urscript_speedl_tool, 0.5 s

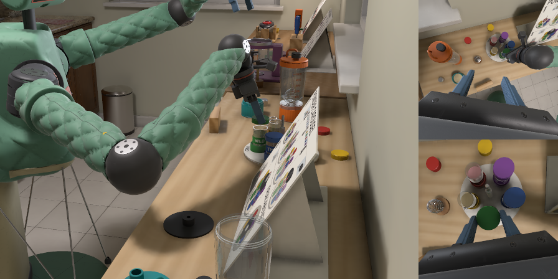R 147 457 1359, 38 93 1, 1 0 -100, 50. L 103 170 1554, 31 91 -27, -66 0 -75, 61. Camera 575, 0 36 93, 100 0 0

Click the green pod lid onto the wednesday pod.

speedl(in_tool([-0.014, 0.002, 0.032, 0.01, 0.00, 0.02]), a=5) # right
rq_move(162) # right
speedl(in_tool([0.000, 0.000, 0.000, 0.00, 0.00, 0.00]), a=5) # left
rq_move(114) # left
